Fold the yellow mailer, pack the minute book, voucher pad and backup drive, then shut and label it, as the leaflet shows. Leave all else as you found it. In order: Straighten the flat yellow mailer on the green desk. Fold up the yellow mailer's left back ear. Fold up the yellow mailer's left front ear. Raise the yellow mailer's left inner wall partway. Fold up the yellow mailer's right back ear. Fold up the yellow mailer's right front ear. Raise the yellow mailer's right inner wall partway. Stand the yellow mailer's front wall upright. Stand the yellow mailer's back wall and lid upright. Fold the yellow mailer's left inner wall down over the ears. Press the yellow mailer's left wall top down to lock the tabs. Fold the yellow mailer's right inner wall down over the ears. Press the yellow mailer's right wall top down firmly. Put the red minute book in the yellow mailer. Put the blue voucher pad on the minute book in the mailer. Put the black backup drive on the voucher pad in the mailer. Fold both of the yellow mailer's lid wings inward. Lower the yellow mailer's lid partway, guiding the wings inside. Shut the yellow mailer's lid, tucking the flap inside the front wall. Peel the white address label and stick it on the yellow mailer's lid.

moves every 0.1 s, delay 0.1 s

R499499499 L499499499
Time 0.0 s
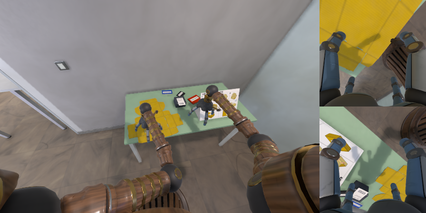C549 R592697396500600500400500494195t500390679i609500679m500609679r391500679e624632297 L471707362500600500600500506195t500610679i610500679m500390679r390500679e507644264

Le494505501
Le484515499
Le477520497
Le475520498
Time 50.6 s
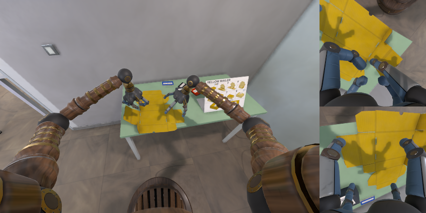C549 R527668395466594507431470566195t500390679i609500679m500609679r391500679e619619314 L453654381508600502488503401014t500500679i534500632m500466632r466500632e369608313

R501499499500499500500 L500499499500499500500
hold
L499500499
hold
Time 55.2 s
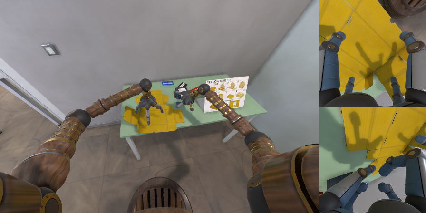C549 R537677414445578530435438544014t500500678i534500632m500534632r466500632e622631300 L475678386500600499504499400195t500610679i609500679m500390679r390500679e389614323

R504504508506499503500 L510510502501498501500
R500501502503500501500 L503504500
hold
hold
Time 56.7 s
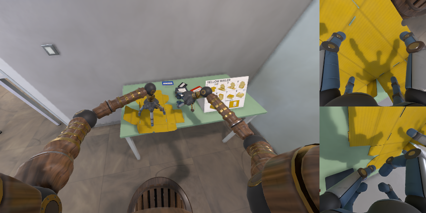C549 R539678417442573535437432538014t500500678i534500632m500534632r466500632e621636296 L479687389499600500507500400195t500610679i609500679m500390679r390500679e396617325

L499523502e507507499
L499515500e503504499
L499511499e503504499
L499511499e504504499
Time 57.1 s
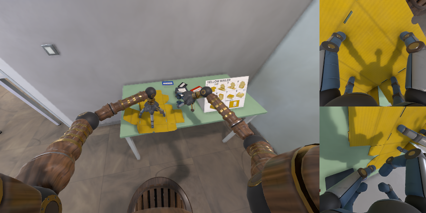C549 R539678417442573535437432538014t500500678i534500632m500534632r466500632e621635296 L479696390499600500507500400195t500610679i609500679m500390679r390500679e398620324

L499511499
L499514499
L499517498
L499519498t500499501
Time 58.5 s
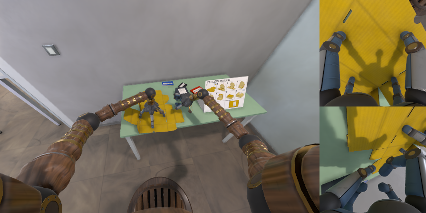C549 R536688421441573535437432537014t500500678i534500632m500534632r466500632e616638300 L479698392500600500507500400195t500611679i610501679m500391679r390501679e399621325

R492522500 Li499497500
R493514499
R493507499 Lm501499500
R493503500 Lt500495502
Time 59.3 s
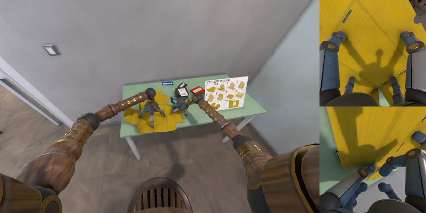C549 R530699422442573536437432537014t500501678i534500632m500534632r466500632e611642301 L479698391500600500507500400195t500611679i610500679m500390679r390500679e399621325

hold
Lr503497502
Lt500494502i498497501
R499501501
Rt500498501
Rt500497502 Lr504497501
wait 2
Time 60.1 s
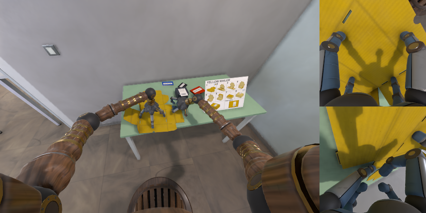C549 R530699422442573536437432537014t500501678i534500632m500534632r466500632e611642301 L479698391500600500507500400195t500610679i610500679m500390679r390500679e399621325

R498499501
R498496501
R497491500t500497501 Lm501500500
R496487500t500499500
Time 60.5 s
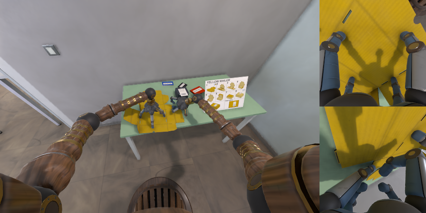C549 R530698422442573535437432537016t500499680i534500632m500534632r466500632e611641301 L479698391500600500507500400195t500610679i610500679m500390679r390500679e399621325

R493484500t500501499e504493506 Lt500494503m501501501
R490482499t500502499
R489483499 Li497498502
R489486499
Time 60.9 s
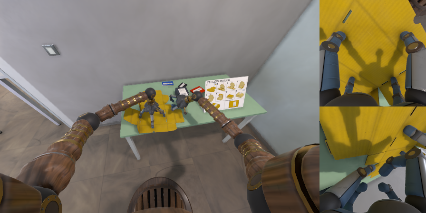C549 R527691422442573536437432538016t500499679i534500632m500534632r466500632e612639302 L479698391500600500507500400195t500610679i610500679m500390679r390500679e399621325

R493492500 Lr504498501
hold
Lt500493502
Li497497501r504498502
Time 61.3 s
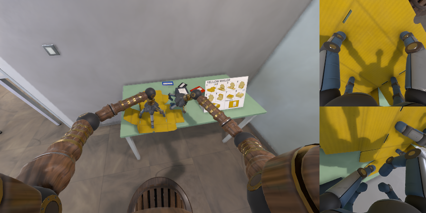C549 R524687421442573536437432537015t500500679i534500632m500534632r466500632e612638304 L479698391500600500507500400195t500610679i610500679m500390679r390500678e399621325

R502501500 Li497497500m501501500
R515504502 Lt500493502
R527508503 Lr505499502
R524514502 Li497498501
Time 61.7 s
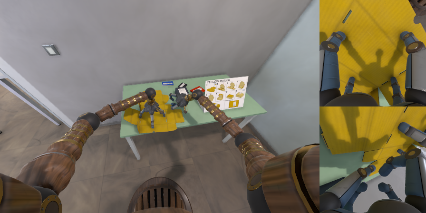C549 R529688422442573536437432538015t500500679i534500632m500534632r466500632e613638303 L479698391500600500507500400195t500610679i610500678m500390678r390500679e399621325

R512519501e500502498
R501521500
R495520500 Lm501502501
R491513499
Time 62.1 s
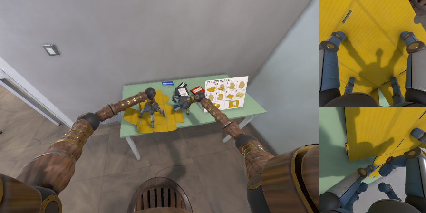C549 R533696422441573535437432537015t500500679i534500632m500534632r466500632e613640301 L479698391500600500507500400195t500610679i610500678m500390678r390500679e399621325

R492506500 Lt500492502i496498502
R492501500
R492500499
R492501499 Lt500492503
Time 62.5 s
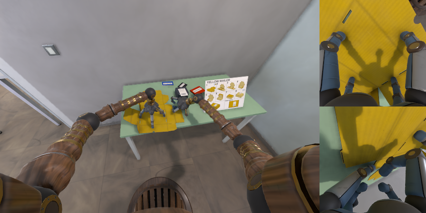C549 R531698422442573536437432538016t500499679i534500632m500534632r466500632e611641301 L479698391500600500507500400195t500610678i610500678m500390678r390500679e399621325

Rt500502499
Lr506499502
Lm502502502
R493501499t500502499
R492499499 Li496499502
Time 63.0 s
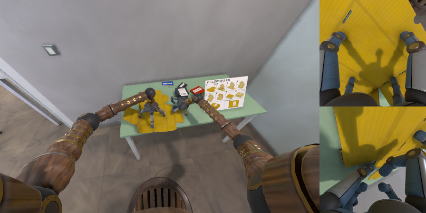C549 R531698422442573536437432538016t500499679i534500632m500534632r466500632e611641301 L478698391500600500507500400195t500610678i610500679m499390679r390500679e398621325

R492496499t500503499 Lt500492503m503503501
R491492499t500504498 Lt500491503
R490488498t500506497
R486484497t500507496
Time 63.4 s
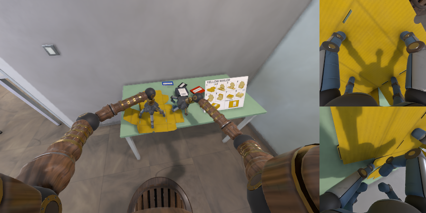C549 R530696422443574536437432538019t500495681i534500632m500534632r466500632e611641301 L478698391500600500507500400195t500610678i610500679m500390679r390500679e398621325

R483483497e500494507 Lr506499503
R480485497t500507496e499494508 Lt500491504
R479489498t500505497 L500518498
R485496499 Lm503503501
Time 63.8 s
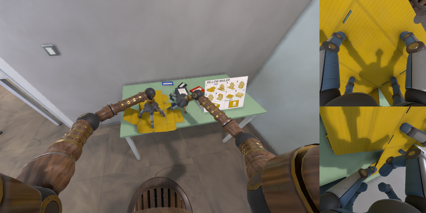C549 R527688422442573536437432538008t500506675i534500632m500534632r466500632e613638303 L478698392500600500507500400195t500610679i610500679m500390679r390500679e398621325

Lt500491503r506499502
Rt500494504
R499499500t500495503 Lm502503501
R501499500
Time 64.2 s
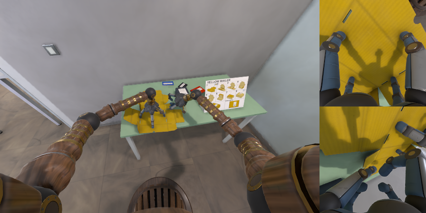C549 R524688421442573535437432538012t500503677i534500632m500534632r466500632e612638304 L479698391500600500507500400195t500610679i610500679m501390679r391500679e399621325

R511502501t500498501 Lt500491502
R521505502 Li495498502
R522513502 Lm501504501r506500501
R514522502500499500500
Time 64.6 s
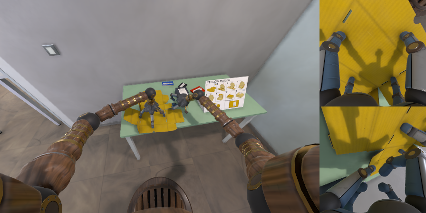C549 R530689422442573536437432537014t500500679i534500632m500534632r466500632e614638302 L479698391500600500507500400195t500610679i610500679m501390679r390499679e399621325

R502524501
R491520501e492503504
R479510501e491500508 Lm501504502r506500503
R473498502500500500500e490498511
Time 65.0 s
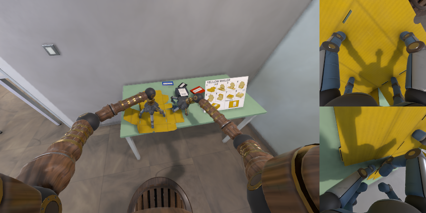C549 R530698423441573535437432537015t500500679i534500632m500534632r466500632e611641302 L479698391500600500507500400195t500610679i610500679m500390678r390500678e399621325

R476487501500497500500
R481479500500493500500 Lr507500503
R481478500500489500500 Lm502505502
R479482500500485500500
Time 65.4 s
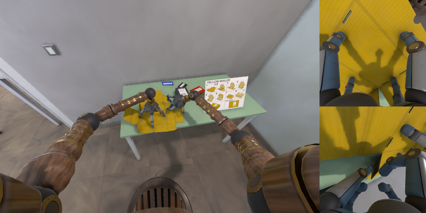C549 R520692423439573531435431532016t500499679i534500632m500534632r466500632e609638307 L479698391500600500507500400195t500610679i610500679m500390678r390500679e399621325

R476487500500483500500 Lt500491503
R475492500500483500500t500502499 Li495499501
R473499500500483500500
R473505500500484500500e474485528
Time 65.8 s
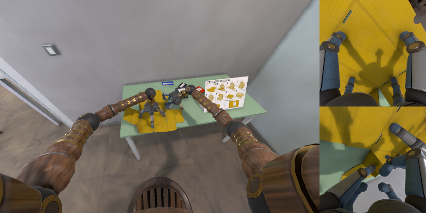C549 R510687422433573515429432515016t500499679i534500632m500534632r466500632e604632317 L479698391500600500507500400195t500610679i610500678m500390678r390500679e399621325

R473512500500486500500t500502499 Lm502505503
R476516500500489500500
R481519499 Li494499503r507500503
R488517499
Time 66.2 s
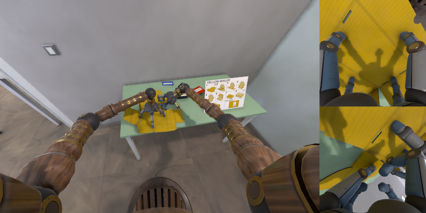C549 R499693422431573501427431501013t500501678i534500632m500534632r466500632e592627327 L479698391500600500507500400195t500610679i610500678m500390679r390500679e399621325

R494510499500500500500t500499500 Lm502505502
hold
R500501500
Rt500498501 Lt500490504m502505501
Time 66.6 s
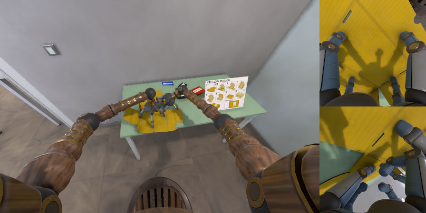C549 R497696421431573501427431501013t500501678i534500632m500534632r466500632e588628328 L479698391500600500507500400195t500610679i610500679m500390679r390500679e399621325

Lr507500502
hold
hold
R501500500t500498501
hold
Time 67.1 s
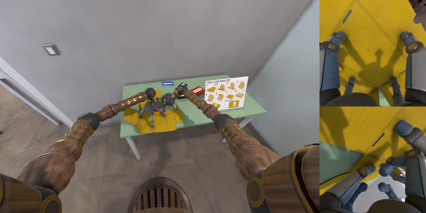C549 R497696421431573501427431501014t500501678i534500632m500534632r466500632e588628327 L479698391500600500507500400195t500610679i610500679m500390679r390500679e399621325

Rt500498501
Lm502506502
Rt500499501
R501496500 Lt500491502
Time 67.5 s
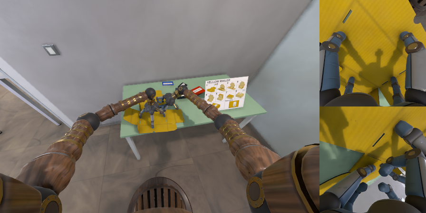C549 R497696421431573501427431501015t500500679i534500632m500534632r466500632e588628327 L479698391500600500507500400195t500610679i610500679m500390678r390500679e399621325

R504488500
R508475501
R513463501e517486503 Lt500490503m502506503
R520460502t500501500e521483503
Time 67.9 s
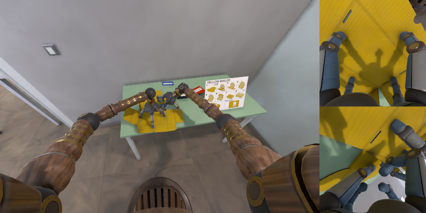C549 R499690421432573501427432501016t500499679i534500632m500534632r466500632e591627327 L479698391500600500507500400195t500610679i610500679m500390678r390500679e399621325

R529465502 Lr507499503
R536476502t500501499
R544486502
R544494494e522498488
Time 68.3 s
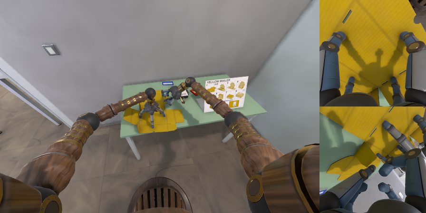C549 R511675422432573502427432501015t500500679i534500632m500534632r466500632e601622326 L479698391500600500507500400195t500610679i610500679m500390679r390500679e399621325

R537500482500501500500e527505479 Lm501506502
R526503468e528514470
R518506457499502500500e527521462
R514507451499502500500e525524457
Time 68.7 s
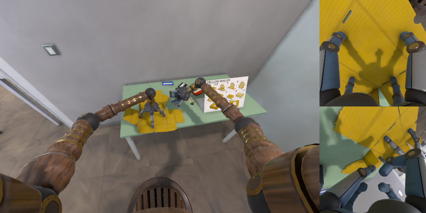C549 R527674415432573503427432501015t500500678i534500632m500534632r466500632e613625316 L479698391500600500507500400195t500610679i610500679m500390679r390500679e399621325

R513508449499501500500e522523455
R513508449499501500500e519522454
R513508449499502500500e515521452 Lm502507502
R513509450e512520451
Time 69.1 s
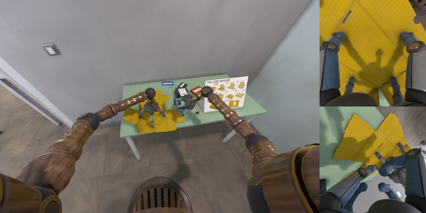C549 R534677393432573505427432504015t500500678i534500632m500534632r466500632e624635295 L479698391500600500507500400195t500610679i610500679m500390679r390500679e399621325

R512508451499501500500e510517452
R510507458499501500500
R507505469 Lt500491504
R504504482498500499500
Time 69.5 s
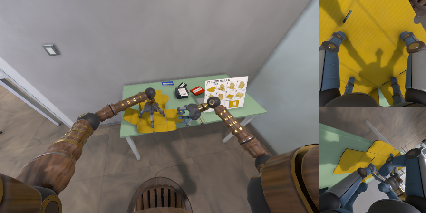C549 R539680373432573508428431506015t500500679i534500632m500534632r466500632e628643273 L479698392500600500507500400195t500610679i610500679m500390679r390500679e399621325

R501502493
Lt500491503i494499502m501507503r507499502
R499501500500499500500
Lr507499502
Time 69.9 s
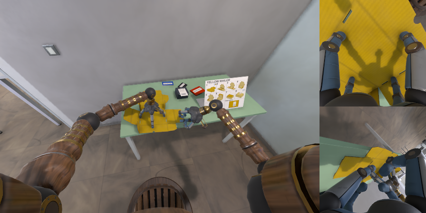C549 R540681368432573507427432508015t500500678i534500632m500534632r466500632e629644269 L479698392500600500507500400195t500610679i610500679m500390679r390500679e399621325

R499500500 Lt500492503
R498507500 Lt500492502
R496521500
R494529500
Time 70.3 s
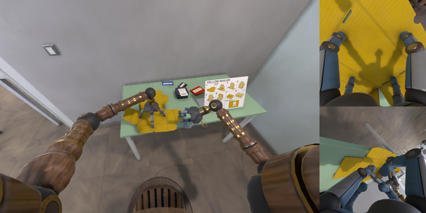C549 R540682368432573507427432507015t500500678i534500632m500534632r466500632e628645268 L479698392500600500507500400195t500610679i610500679m500390679r391500679e399621325

R493528500
R494525499
R494521499e495505499 Lt500492503
R493516500e496503500
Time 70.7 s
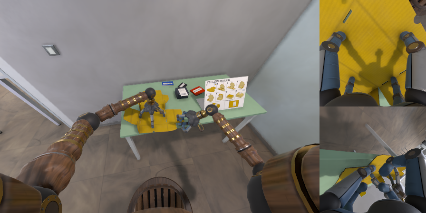C549 R538694368432573507427431507015t500500678i534500632m500534632r466500632e624649267 L479698392500600500507500400195t500610679i610500679m500390679r391500679e399621325

R492509499
R492503500
R493501500
R494500500
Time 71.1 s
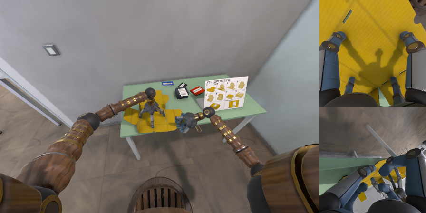C549 R535699368432573507427432507015t500500679i534500632m500534632r466500632e622651267 L479698392500600500507500400195t500610679i610500679m500390679r391500679e399621325

hold
Lr506498503
Lt500493503
Rt500502499
R495500499 Lt500493502m502506502r506498502
R494497499
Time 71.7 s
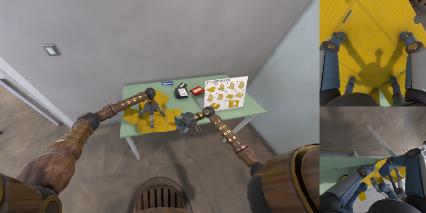C549 R535699368432573507427432507016t500499679i534500632m500534632r466500632e622650267 L478698392500600500507500400195t500610679i610500679m500390679r390500679e399621325

R493493499 Li495499502
R493490499t500504498
R490486499t500507497
R487482499t500508496
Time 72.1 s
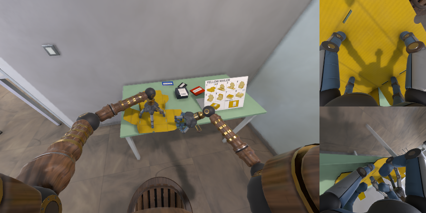C549 R534696368433574507427432507019t500495681i534500632m500534632r466500632e623650267 L478698392500600500507500400195t500610679i610500679m500391679r390500679e398621325

R484482498
R481485498t500510495 Lm502505502r506497502
R482491498t500508496
R489497499t500503498
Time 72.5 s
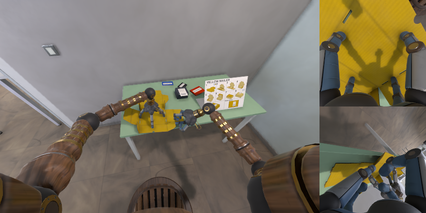C549 R530688368433574507427432507012t500502678i534500632m500534632r466500632e623649270 L478698392500600500507500400195t500610679i610500679m500390679r390500679e398621325

Lt500494502
Rt500495503
Rt500493504
R504503501t500496503
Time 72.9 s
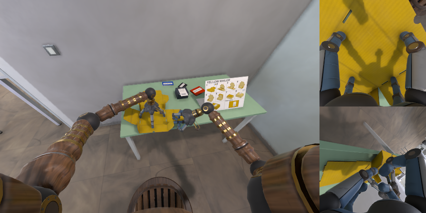C549 R529687367432573507427432507006t500509674i534500632m500534632r466500632e623649270 L479698392500600500507500400195t500610679i610500679m500390679r391500679e399621325

R516505502t500495503
R521512502t500495503
R518520502t500494503e503500493 Lr505498501
R507524500t500496502
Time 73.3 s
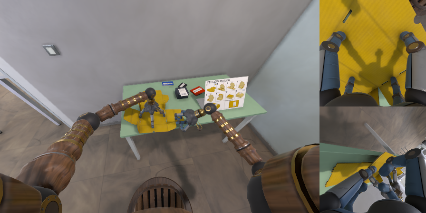C549 R535690368432573507427432507011t500503677i534500632m500534632r466500632e624649268 L479698392500600500507500400195t500610679i610500679m500390679r391500679e399621325

R494521498 Lm501506503r505499502
R482512496 Li494498502
R475501495t500501499
R474489495
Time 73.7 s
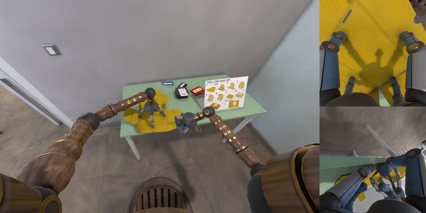C549 R533698367432573507428431507015t500499679i534500632m500534632r466500632e622651267 L479698392500600500507500400195t500610679i610500679m500390679r390500679e399621325

R477479496
R477476497 Lm501506502
R473480498
R469487498 Lt500494503
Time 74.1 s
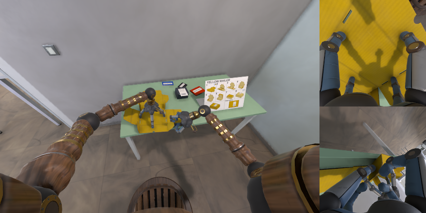C549 R523691365432573507427432507016t500499679i534500632m500534632r466500632e620651270 L479698392500600500507500400195t500610679i610500679m500390679r390500679e399621325

R466496497e489503513
R466505497e487505510
R469514498e485508507 Lm502505501
R475519498t500502500
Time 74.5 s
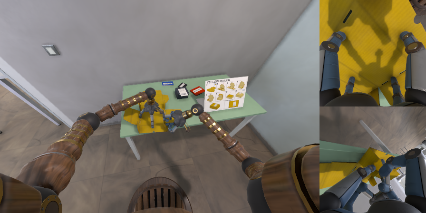C549 R509689364432573507427432507015t500499679i534500632m500534632r466500632e616653275 L479698392500600500507500400195t500610679i609500679m500391679r391500679e399621325

R483519499 Lt500494502
R491514499
R496507500t500504497
Rt500505497
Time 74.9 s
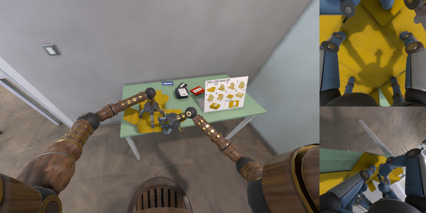C549 R502696364432573507427432507013t500502678i534500632m500534632r466500632e611656276 L479698392500600500507500400195t500610679i610500679m500390678r390500679e399621325

Rt500502498 Li495498503m502505503
Rt500497501
Rt500496502 Lt500495501
Rt500492504
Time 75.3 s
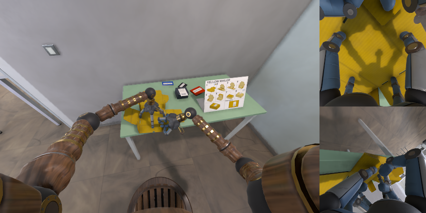C549 R501696364432573507427432507009t500506675i534500632m500534632r466500632e610656276 L479698392500600500507500400195t500610679i610500679m500390679r391500679e399621325

Rt500493504
Rt500494503 Lr504499502
R501496500t500496502 Li495498501
R503489500
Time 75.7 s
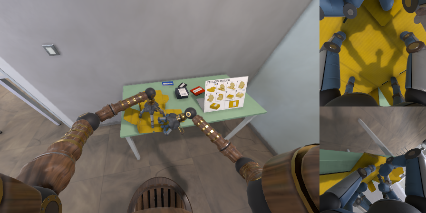C549 R501696364432573507427432507015t500500679i534500632m500534632r466500632e610656276 L479698392500600500507500400195t500610679i610500680m500390679r391500679e399621325

R507478500t500498501 Lm501505501
R511465501
R518461502t500502500
R525465502t500503499
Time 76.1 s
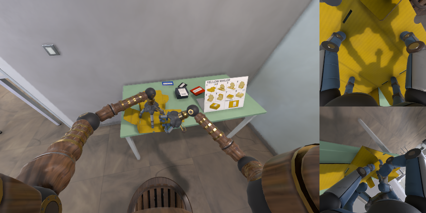C549 R505687364432573507427432507018t500496680i534500632m500534632r466500632e614653277 L479698392500600500507500400195t500610678i610500679m500390679r390500679e399621325

R534474503
R542484504
R546493508t500501499
R544499515499498500500e517486500
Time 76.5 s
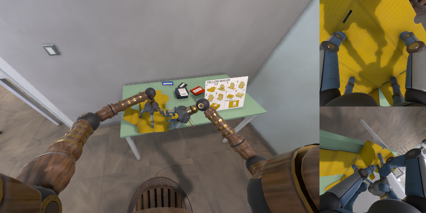C549 R519675365432573508427432507015t500499679i534500632m500534632r466500632e622648275 L479698392500600500507500400195t500610678i610500679m500390679r390500679e399621325

R540505524499496500500e514483512 Lt500494502r504499501
R536509532500495500500e508483521 Lm502505502
R533512536500494500500e504483527
R532512537500494499500e502482530 Lt500494503
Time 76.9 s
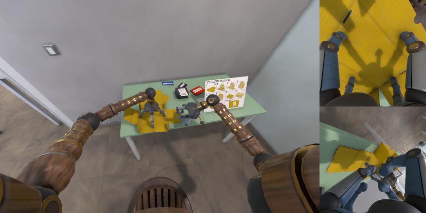C549 R537676374431573504427431504014t500500678i534500632m500534632r466500632e627642278 L479698392500600500507500400195t500610678i610500679m500390679r390500679e399621325

R532512537500495499500e500481531
R531512536500495499500e498481532
R527511532501496499500e496483529
R519508523501497499500
